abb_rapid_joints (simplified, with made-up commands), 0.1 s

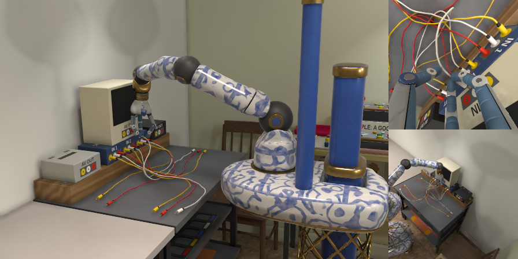R joints -13 59 -55 64 50 74 -43, 658 -125 165, 9 0 -100, 99 12 9, 16, tips 0 -34 147, 7 -1 143, -7 -1 143. Torso joints 543. Base. Camera -211 1329 608, 38 -89 -25, -92 -39 -2
MoveAbsJ [-13.4,59.0,-55.5,63.8,49.6,73.7,-43.2], v10, fine, tool0;
g_MoveTo 16.0;
Set_thumb [0.0,-34.2,146.8];
Set_index [6.9,-0.5,143.2];
Set_middle [-6.8,-0.8,143.2];
Set_torso [542.6];
Set_base [0.0,0.0,0.0];

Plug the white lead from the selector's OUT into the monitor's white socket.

MoveAbsJ [-13.1,59.0,-55.2,63.4,49.7,73.9,-43.6], v20, fine, tool0;
g_MoveTo 14.1;
Set_thumb [0.0,-34.0,146.2];
Set_index [-5.6,-2.1,136.5];
Set_middle [5.0,-2.2,136.8];
Set_base [0.1,0.0,0.0];
